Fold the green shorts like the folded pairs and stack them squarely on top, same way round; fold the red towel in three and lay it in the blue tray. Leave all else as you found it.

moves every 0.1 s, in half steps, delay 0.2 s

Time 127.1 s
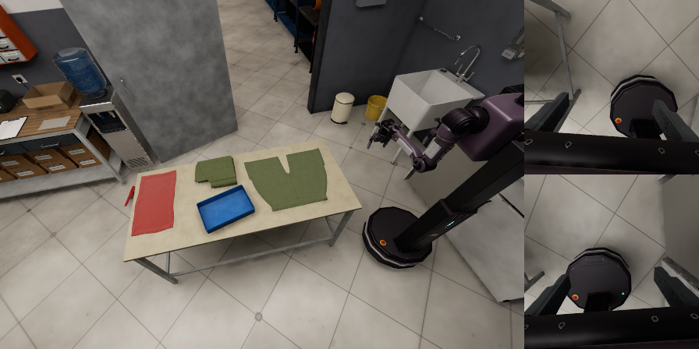C553 R808805550500600500599500512110e840749465 L703803539500600500599500512110e727749451

B516500519
B513500515
B510500511
B506500507
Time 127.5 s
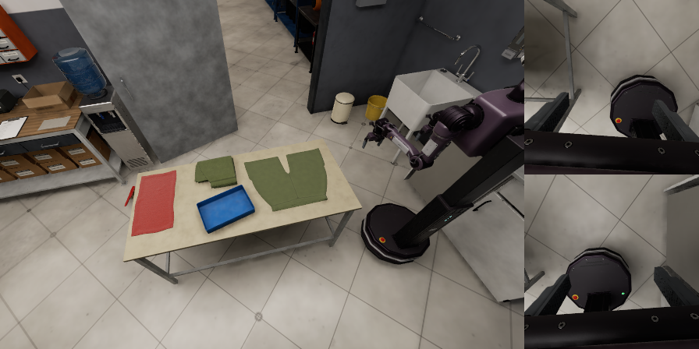C553 R800804559500600500598500518110e837749475 L695803541500600500598500518110e726749455

B503500503
B503500501
B507500500
B513500500
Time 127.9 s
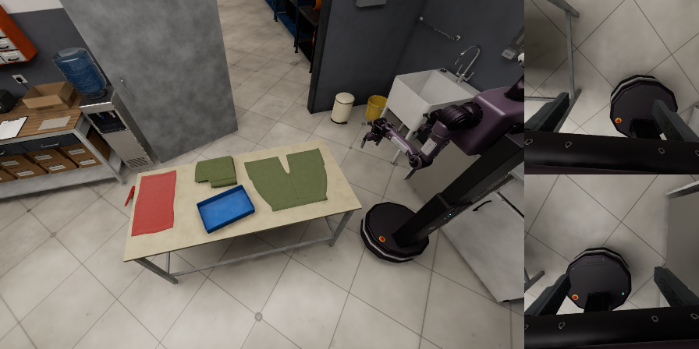C553 R798804561500600500598500519110e836749478 L694803542500600500598500519110e725749456

B520500500
B526500500
B530500500
B534500500
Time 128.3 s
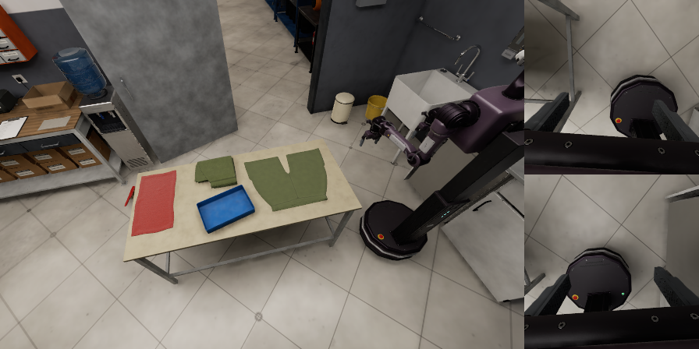C553 R797804569500600500598500519110e834749487 L692803550500600500598500519110e724749465

B539500500
B543500500
B546500499
B549500499
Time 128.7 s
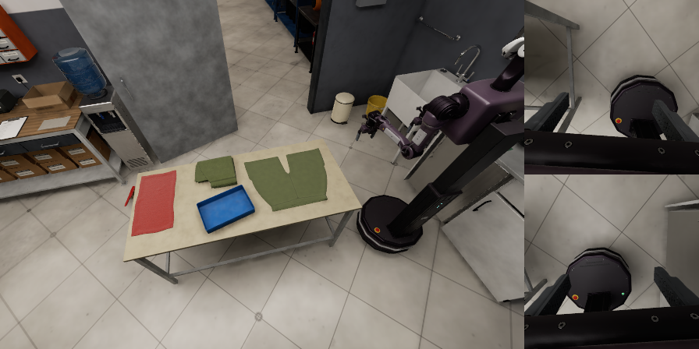C553 R794804583500600500598500519110e832749499 L689803564500600500598500519110e721749477

B552500500
B553500500
B554500500
B554500500
